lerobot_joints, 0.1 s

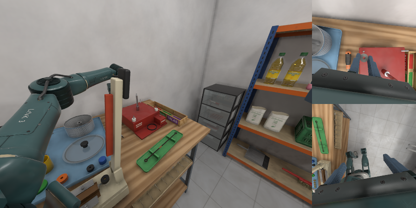R joints 157 35 -121 89 -39 105 -134, 369 -193 1226, 0 0 -100, 0 -100 0, 110. L joints 113 49 -114 49 -94 81 55, 598 548 1020, 22 34 -92, 83 -55 0, 23. Torso joints 325. Base. Head 25 25. Camera 113 39 1286, 82 38 -42, 42 -91 0
{"right_j1.pos": 157.1, "right_j2.pos": 34.6, "right_j3.pos": -120.9, "right_j4.pos": 89.2, "right_j5.pos": -38.6, "right_j6.pos": 105.1, "right_j7.pos": -133.8, "right_grip.pos": 100, "left_j1.pos": 113.1, "left_j2.pos": 48.5, "left_j3.pos": -114.2, "left_j4.pos": 49.2, "left_j5.pos": -93.8, "left_j6.pos": 81.3, "left_j7.pos": 55.1, "left_grip.pos": 21, "t1.pos": 325.4, "forward.pos": 0.0, "left.pos": 0.0, "turn_left.pos": 0.0, "pan.pos": 25.0, "tilt.pos": 25.1}

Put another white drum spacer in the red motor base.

{"right_j1.pos": 157.1, "right_j2.pos": 34.6, "right_j3.pos": -120.9, "right_j4.pos": 89.2, "right_j5.pos": -38.6, "right_j6.pos": 105.0, "right_j7.pos": -133.8, "right_grip.pos": 100, "left_j1.pos": 111.8, "left_j2.pos": 49.9, "left_j3.pos": -114.2, "left_j4.pos": 51.3, "left_j5.pos": -94.0, "left_j6.pos": 79.4, "left_j7.pos": 55.6, "left_grip.pos": 0, "t1.pos": 325.5, "forward.pos": 0.0, "left.pos": 0.0, "turn_left.pos": 0.0, "pan.pos": 24.8, "tilt.pos": 25.1}
